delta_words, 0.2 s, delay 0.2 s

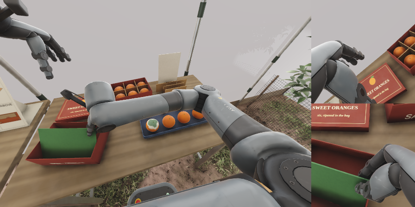R -263 392 208, -49 72 -49, 1 57 82, 0, tips 17 38 123, 24 53 125, 6 53 124, -14 43 56. L -330 166 331, 0 100 0, 20 0 -98, 96, tips 17 13 122, 29 -106 123, 6 -107 125, -18 -107 121. Base. Head -12 47. Camera 505, 0 73 68, 100 0 0

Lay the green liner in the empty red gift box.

R right 0 open 11t500492500i501509500m500509500r500499502 L right 0
